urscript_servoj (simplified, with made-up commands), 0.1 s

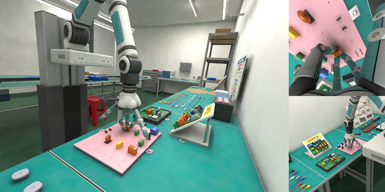R joints 12 51 106 1 24 -103, 546 -102 24, 0 0 -100, 0 100 0, 16, tips 0 -17 146, 113 -37 129, 9 13 147, -9 13 147, -113 -37 129. Torso joints 781. Base. Camera 850 -522 275, -47 86 -22, 86 50 9
servoj([0.2108, 0.8843, 1.8449, 0.0105, 0.4106, -1.7948])
rq_move(229)
set_thumb([0.000, -0.017, 0.146])
set_index([0.113, -0.037, 0.129])
set_middle([0.009, 0.013, 0.147])
set_ring([-0.009, 0.013, 0.147])
set_little([-0.113, -0.037, 0.129])
set_torso([0.781])
set_base([0.000, 0.000, 0.0000])

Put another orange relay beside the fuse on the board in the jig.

rq_move(237)
set_thumb([0.000, -0.016, 0.146])
set_middle([0.008, 0.011, 0.146])
set_ring([-0.008, 0.012, 0.146])
set_base([0.000, 0.000, -0.0001])
